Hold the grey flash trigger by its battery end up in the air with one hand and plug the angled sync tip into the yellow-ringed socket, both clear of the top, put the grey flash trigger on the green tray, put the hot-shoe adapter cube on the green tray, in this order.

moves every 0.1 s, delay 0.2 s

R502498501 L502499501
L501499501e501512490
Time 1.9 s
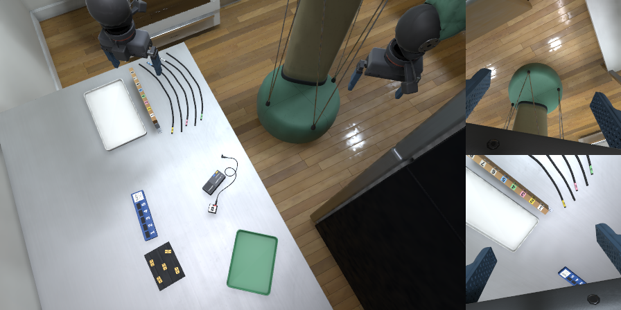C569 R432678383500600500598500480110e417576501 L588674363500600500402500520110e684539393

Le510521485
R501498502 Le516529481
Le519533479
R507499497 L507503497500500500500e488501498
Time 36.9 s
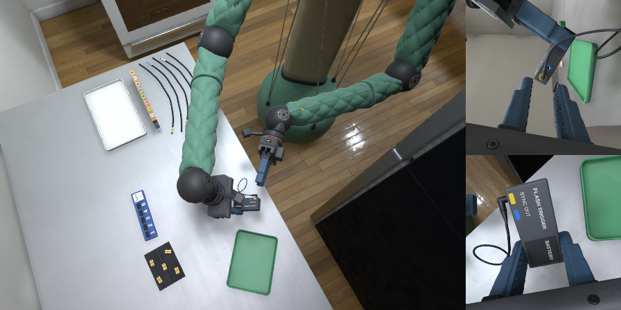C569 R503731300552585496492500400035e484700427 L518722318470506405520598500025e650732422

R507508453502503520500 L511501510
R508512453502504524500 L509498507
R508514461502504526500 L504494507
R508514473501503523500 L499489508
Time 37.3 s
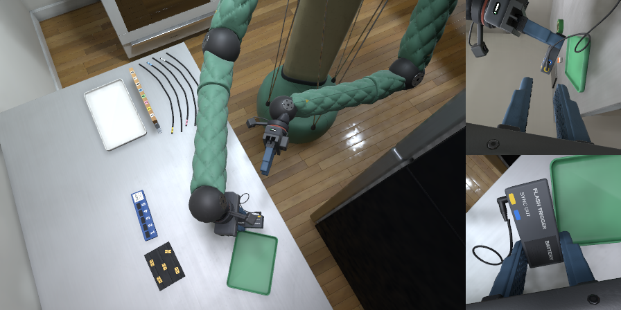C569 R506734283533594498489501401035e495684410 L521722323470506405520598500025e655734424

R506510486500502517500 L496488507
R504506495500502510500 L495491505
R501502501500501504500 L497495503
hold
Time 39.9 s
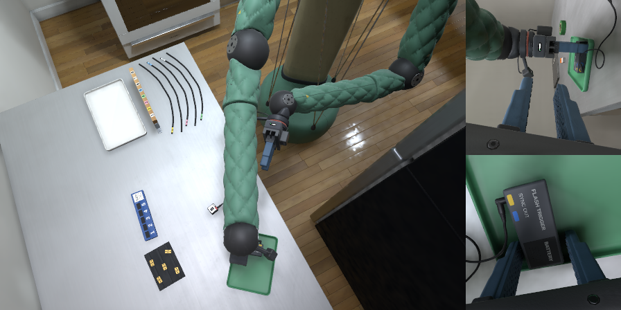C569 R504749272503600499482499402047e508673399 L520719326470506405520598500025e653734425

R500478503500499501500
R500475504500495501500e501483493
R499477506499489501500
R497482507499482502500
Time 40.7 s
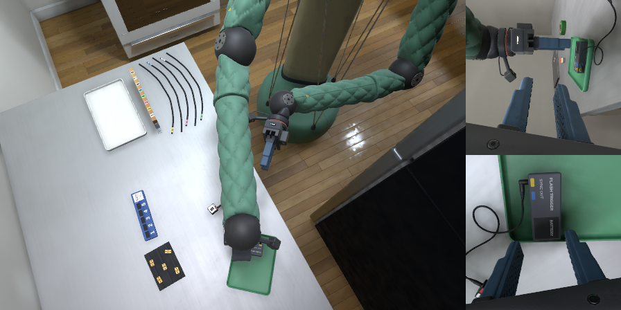C569 R502737274499600497513497401047e497676404 L520719326470506405520598500025e653734425

R495497510499466505500
R495498511499465505500
R496498511499465505500e489498503
R496498510500465505500
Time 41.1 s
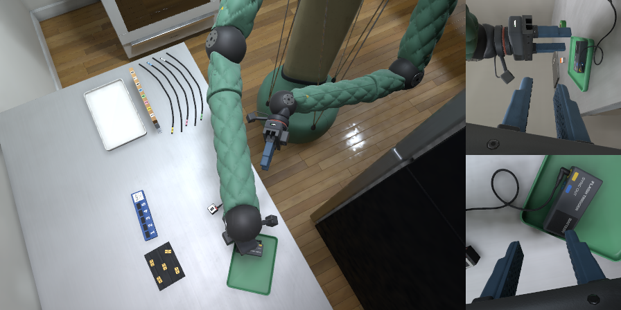C569 R500736278494600495558499419047e490679409 L520719326470506405520598500025e653734425

R495496510500465505500
R496497510501465505500
R495498511502465506500
R496497510503466507500
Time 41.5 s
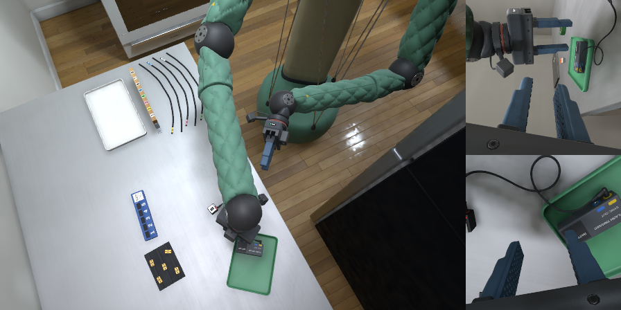C569 R497736282490599490590505457047e481680414 L520719326470506405520598500025e653734425

R495497511503466507500
R496497510503467507500e491491500
R495498511503466508500
R495497510503466508500
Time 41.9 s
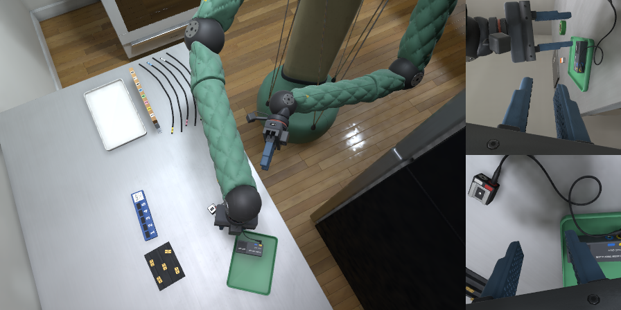C569 R495736286486598488599514504047e474678417 L520719326470506405520598500025e653734425

R496498510504466508500
R496497510504466508500
R496497510504466508500
R495498511504466508500
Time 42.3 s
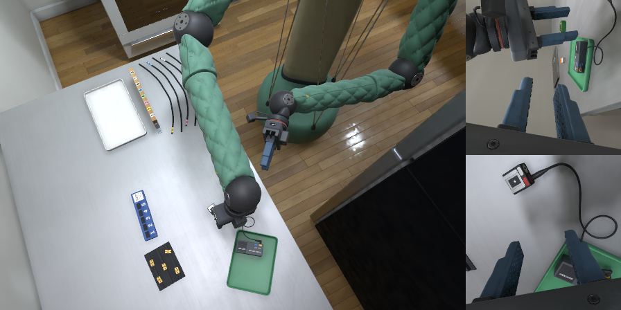C569 R493736289481597485583524550047e467676421 L520719326470506405520598500025e653734425

R496497510505467508500
R496497510506467509500e492488500
R496497510506466510500
R495497510507467511500
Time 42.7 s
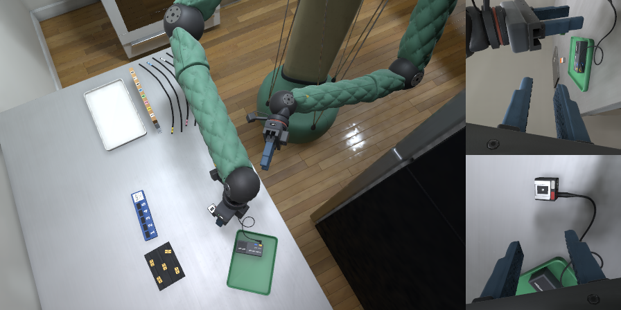C569 R491735293478596481547527584047e460672424 L520719326470506405520598500025e653734425

R495497511507468511500
R496496510507468511500
R495498511507467511500
R497497510507467511500
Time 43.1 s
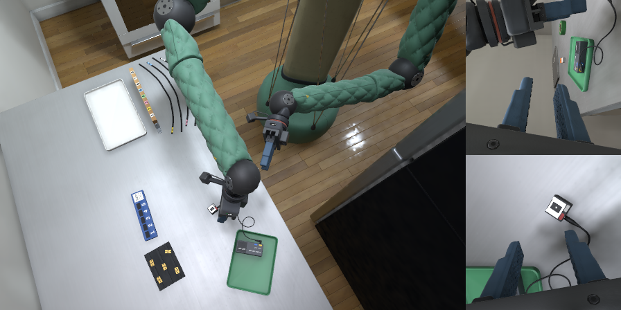C569 R488735297473594479499522598047e455667427 L520719326470506405520598500025e653734425

R495497510507468511500
R497497509507471509500
R497498508506475508500e496490499
R498498505504482506500
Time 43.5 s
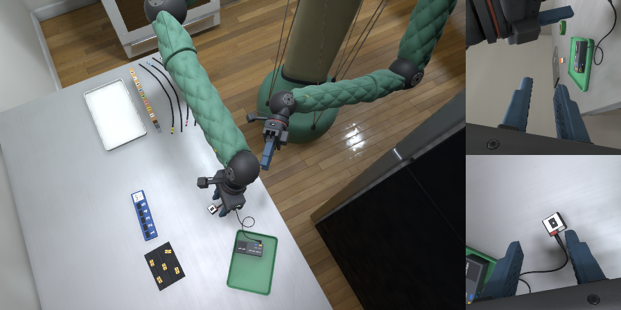C569 R486735301469592474453509588047e449663429 L520719326470506405520598500025e653734425

R500498503502489504500
R501499503
hold
hold
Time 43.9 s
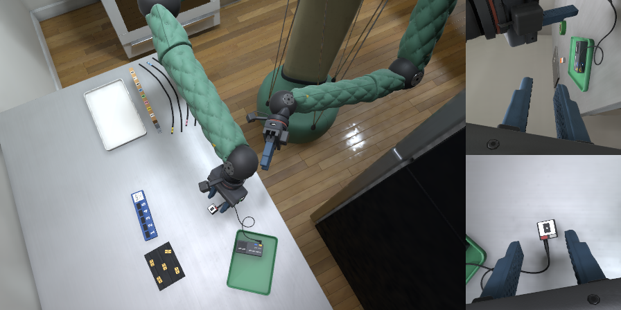C569 R485735303469591472434500575047e447660430 L520719326470506405520598500025e653734425

hold
R501500501
R500504501500501500500
R498509500500502500500
R497512500501502500500
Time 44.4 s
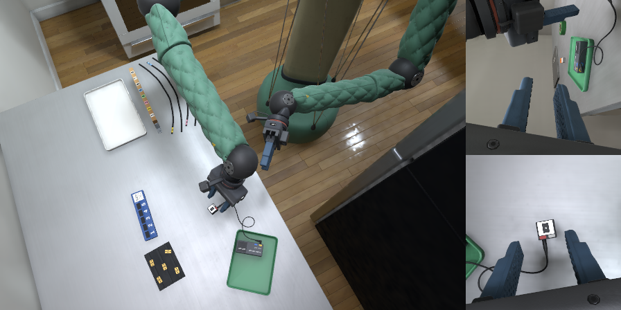C569 R485736303469591472434500575047e447660430 L520719326470506405520598500025e653734425

R497515499501502500500
R496516498500502500500
R497514497
R497510498
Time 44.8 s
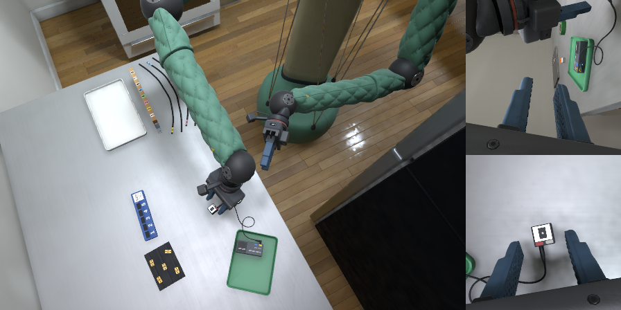C569 R483742302468591474436500577047e450663429 L520719326470506405520598500025e653734425

R498507499
R499503500
R500501500
hold
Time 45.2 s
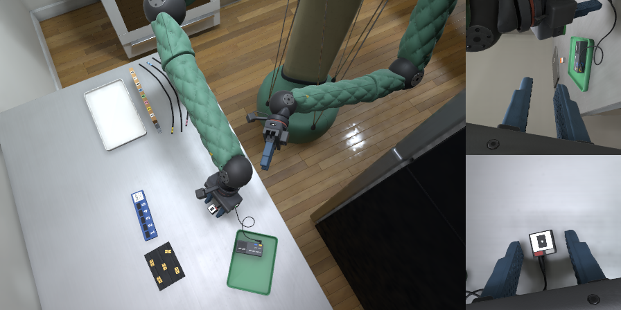C569 R481746301468591474437500577047e451665429 L520719326470506405520598500025e653734425

R501498501
hold
R501498501500500500460
R501498501500500500460
R502498501500500500460
R502498501499500500474
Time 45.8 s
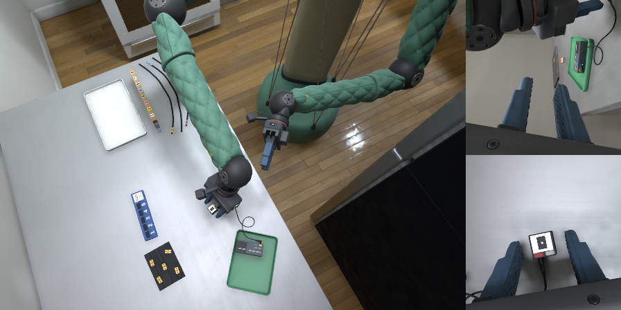C569 R481747301468591474437500577037e451665429 L520719326470506405520598500025e653734425

hold
R501498501500500500500
hold
hold
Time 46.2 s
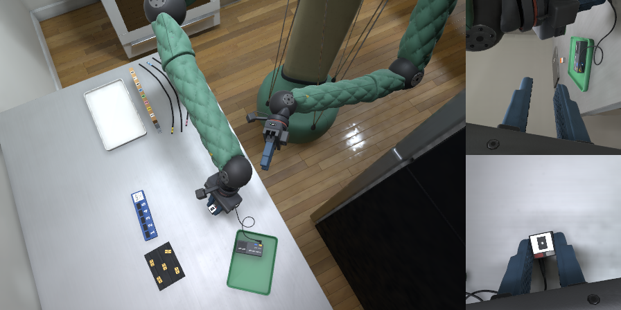C569 R482747301468591473437500577025e451665429 L520719326470506405520598500025e653734425

hold
R501494501
R502489500
R504482495500498500500
R508479487500495500500
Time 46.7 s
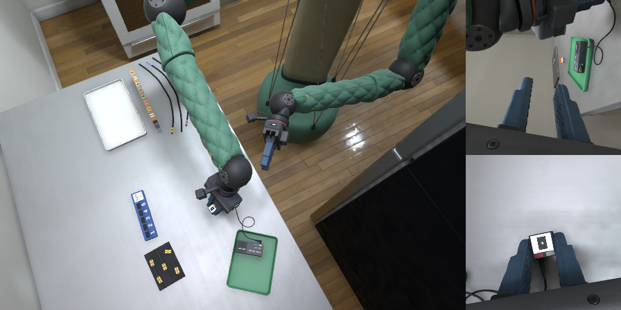C569 R482745301468591473437500577025e450664429 L520719326470506405520598500025e653734425

R514479473500492500500
R520482460500488500500
R526487450500485500500
R527492445500484500500
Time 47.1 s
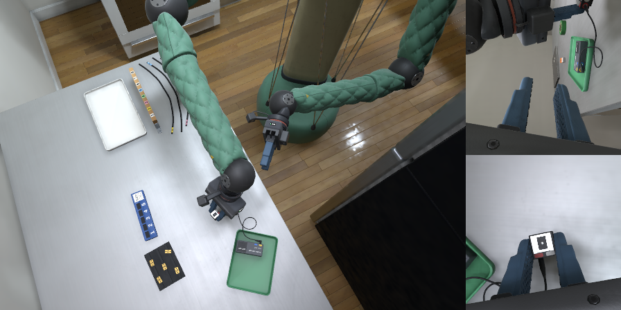C569 R486738290472591471428500570025e456661422 L520719326470506405520598500025e653734425

R527496444499485500500e561497455
R528499444499485501500e571498455
R525500449498486501500e574498458
R523501457499488501500
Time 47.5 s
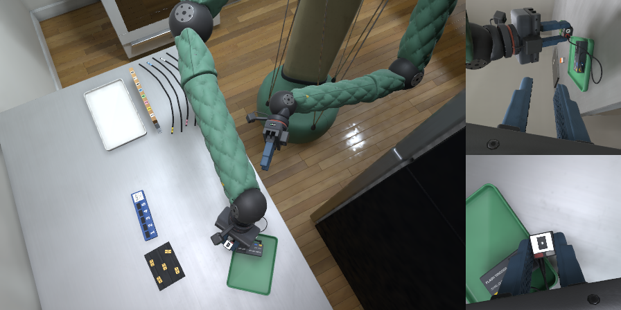C569 R497737267479592466415500553025e477659407 L520719326470506405520598500025e653734425

R516500469499492501500
R511498484499495501500 L501498501
R504498495
R502497500499499500500 L500498502
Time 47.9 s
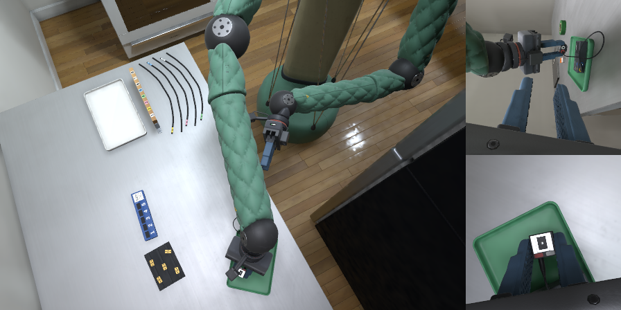C569 R503738252483591463409500542025e496658397 L520719326470506405520598500025e653734425

hold
hold
R502500501
R501503499
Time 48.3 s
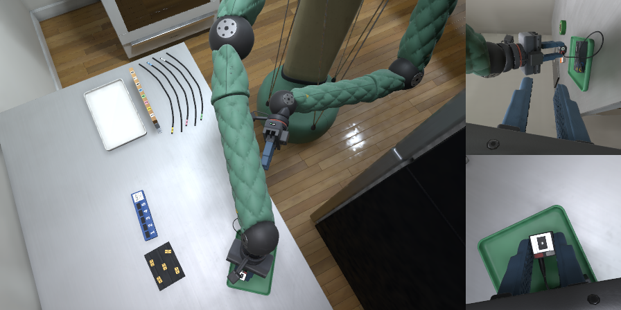C569 R504738252483591462409500541025e497658396 L520719326470506405520598500025e653734425

R501508499500499500500 L502498500
R501510500
R501510502
R502507504
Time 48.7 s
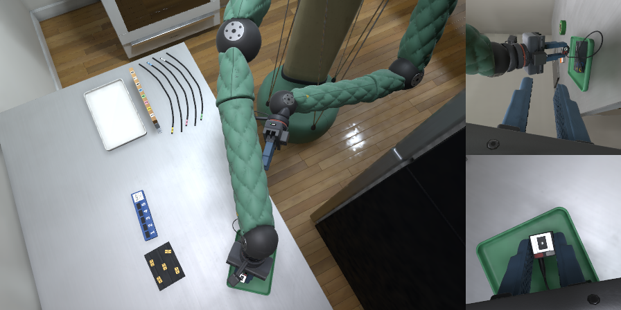C569 R504742250484591462408500540025e504659395 L520719326470506405520598500025e653734425

R501503506
R502499507
hold
R501496506 L500498501
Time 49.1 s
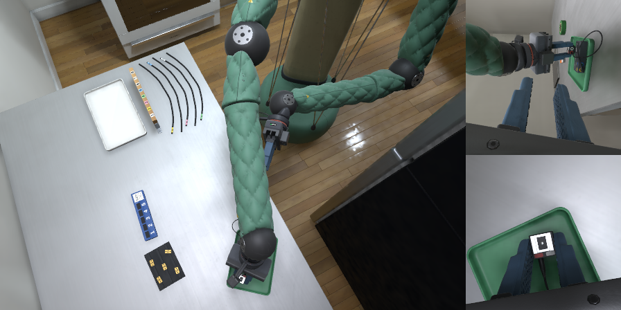C569 R504746250484591462408500540025e507660394 L520719326470506405520598500025e653734425

hold
R502496505 L501498501
L502499501
hold
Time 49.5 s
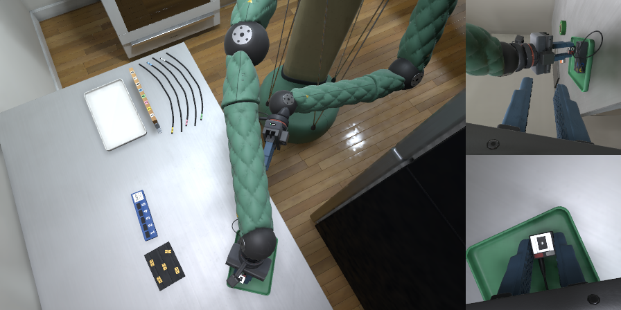C569 R503746250484591462408500540025e507660394 L520719326470506405520598500025e653734425

R502496506499500500514
hold
hold
hold
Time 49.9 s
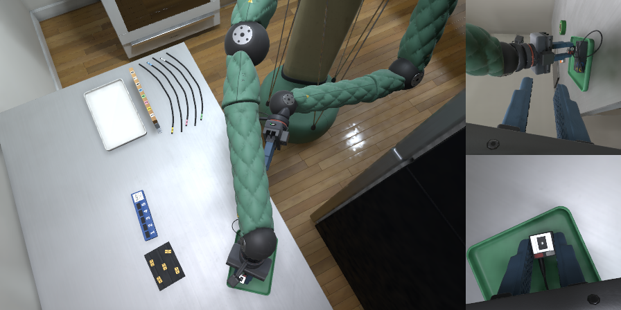C569 R504746250484591461408500540026e506661395 L520719326470506405520598500025e653734425

R502495505
R502492505
R503489506
R503484508
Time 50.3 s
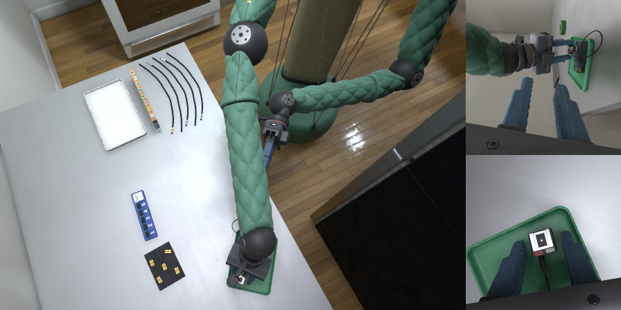C569 R504745250484591462408500540039e506661395 L520719326470506405520598500025e653734425

R503479510
R504471510
R504465509
R504464507 L501498501
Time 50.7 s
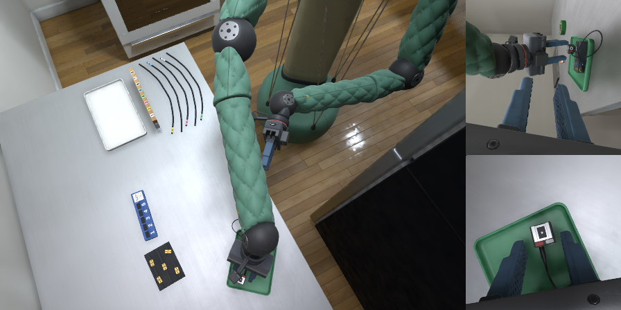C569 R505738253483591461408500540039e495659398 L520719326470506405520598500025e653734425

R504467506e501486495
R504476504
R501483503
R502491502
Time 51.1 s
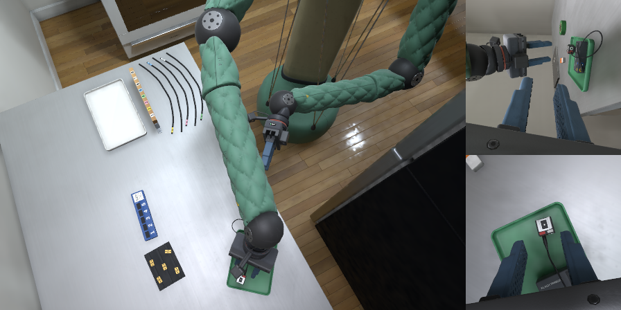C569 R506726254483591461408500540039e487653399 L520719326470506405520598500025e653734425

hold
hold
R501498502
hold
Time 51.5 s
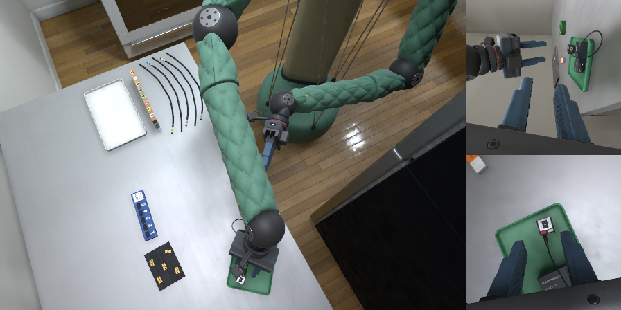C569 R506724254484591461408500540039e487652399 L520719326470506405520598500025e653734425

hold
R502497502
hold
hold
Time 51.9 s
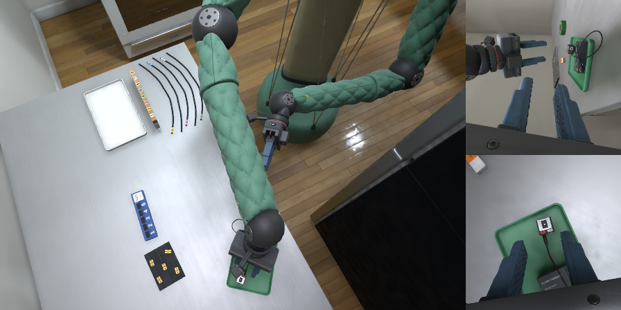C569 R506724255484591461408500540039e487653399 L520719326470506405520598500025e653734425

hold
hold
hold
hold
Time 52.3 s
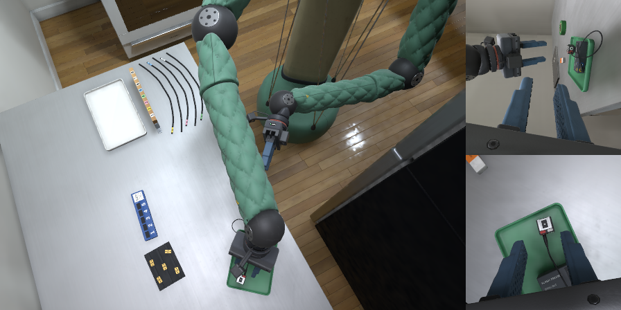C569 R506724255484591461408500540039e487652399 L520719326470506405520598500025e653734425

done
